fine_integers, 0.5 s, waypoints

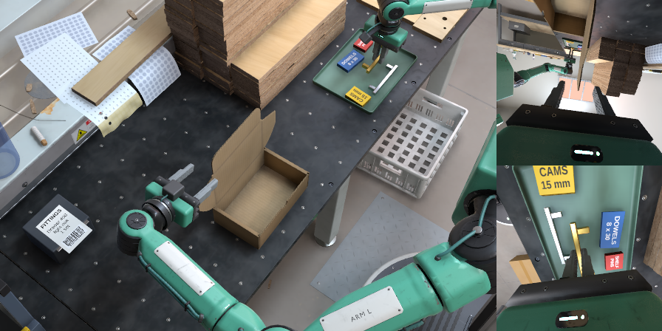R 495 -393 910, 2 1 -100, 99 -12 2, 9. L 648 289 1103, -11 -96 -26, 99 -11 0, 56. Base. Camera 168 876 2308, 28 -46 -84, -87 -50 -2
49460,-39330,91022,23492,20768,262,895,64816,28891,110319,14958,13385,-11467,5620,0,0,0

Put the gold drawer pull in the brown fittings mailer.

49885,-30911,95472,23511,20775,251,0,64841,28924,110265,14959,13390,-11466,5620,14,-5,1
